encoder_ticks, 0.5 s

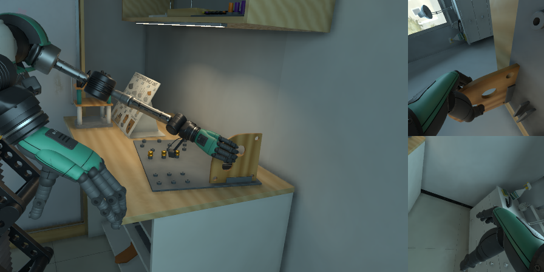R joints -4 54 42 103 64 -87 -12, 402 -548 1035, 0 0 -100, 100 0 0, 96, tips 15 -12 123, 21 106 124, 4 106 125, -13 107 122, -28 104 102. L joints 64 16 -74 47 30 -5 -41, 761 74 904, 90 19 -39, -21 98 0, 24, tips 15 -27 124, 21 -66 125, 4 -67 125, -12 -67 122, -28 -69 109. Torso joints 302. Base. Camera 520 -1010 1303, 12 95 -29, 99 -10 8
1997,2659,2530,3217,2777,1056,1909,96,15,-12,123,21,106,124,4,106,125,-13,107,122,-28,104,102,2776,2234,1211,2586,2390,1994,1583,24,15,-27,124,21,-66,125,4,-67,125,-12,-67,122,-28,-69,109,302,0,0,2048

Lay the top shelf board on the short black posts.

1997,2659,2530,3217,2777,1056,1909,96,15,-12,123,21,106,124,4,106,125,-13,107,122,-28,104,102,2775,2234,1212,2588,2389,1993,1583,9,15,-35,124,21,-58,125,4,-58,125,-12,-59,122,-27,-61,109,302,0,0,2048
